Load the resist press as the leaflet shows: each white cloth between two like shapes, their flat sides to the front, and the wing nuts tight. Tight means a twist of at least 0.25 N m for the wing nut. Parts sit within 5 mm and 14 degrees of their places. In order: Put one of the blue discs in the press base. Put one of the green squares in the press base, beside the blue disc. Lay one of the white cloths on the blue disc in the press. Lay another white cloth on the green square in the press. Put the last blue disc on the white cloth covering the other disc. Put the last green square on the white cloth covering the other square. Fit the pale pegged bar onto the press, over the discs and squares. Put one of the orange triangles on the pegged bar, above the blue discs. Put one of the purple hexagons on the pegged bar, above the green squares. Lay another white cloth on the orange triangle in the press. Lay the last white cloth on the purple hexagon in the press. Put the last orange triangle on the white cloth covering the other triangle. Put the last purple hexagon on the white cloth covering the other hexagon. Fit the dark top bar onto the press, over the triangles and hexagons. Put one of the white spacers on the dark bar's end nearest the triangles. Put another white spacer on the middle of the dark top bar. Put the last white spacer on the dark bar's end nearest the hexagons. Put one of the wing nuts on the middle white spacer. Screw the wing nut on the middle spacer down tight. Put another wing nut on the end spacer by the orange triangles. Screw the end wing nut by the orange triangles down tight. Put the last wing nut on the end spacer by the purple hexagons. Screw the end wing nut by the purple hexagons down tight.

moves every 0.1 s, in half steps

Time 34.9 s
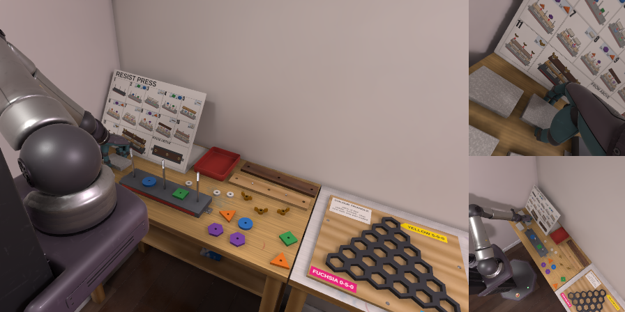C534 R401671482501600500546500589052t515513624i524580625m507580625r490540560l479540555e373549406

hold
R502492498i499495500r500501497l500501498
R502484498
R502468498
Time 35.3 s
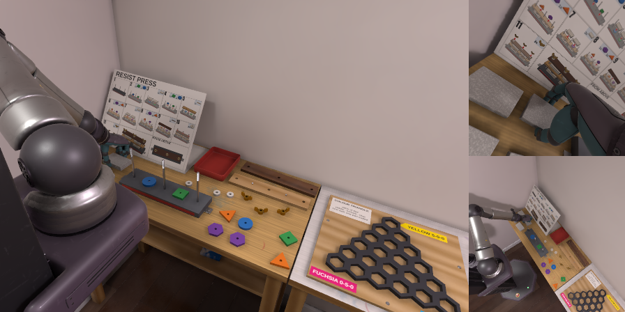C534 R401671482501600500546500589052t515513624i524580625m507580625r490541557l478541552e373548406

R502454498r499501499l500501499
R502454498
R502468498
hold
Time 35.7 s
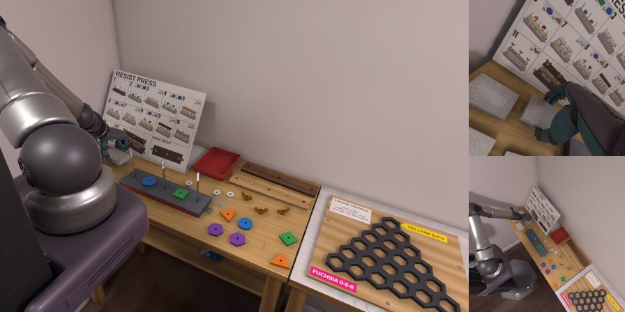C534 R401665482500600500546499589052t515513624i524580626m507580625r490542556l478542551e376542405

hold
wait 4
R501496496
hold
hold
